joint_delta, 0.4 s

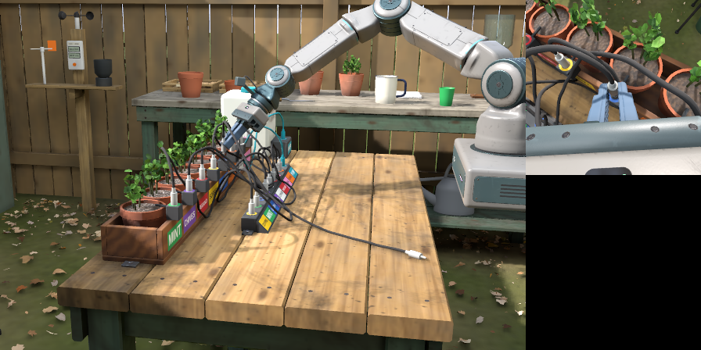R joints 39 62 46 85 -4 15 -57, 762 -12 149, 56 44 -70, 62 -79 0, 12. Torso joints 600. Base. Camera 325 1576 487, 20 -95 -25, -98 -21 1

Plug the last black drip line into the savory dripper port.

R503523503497495488489488 B500500500
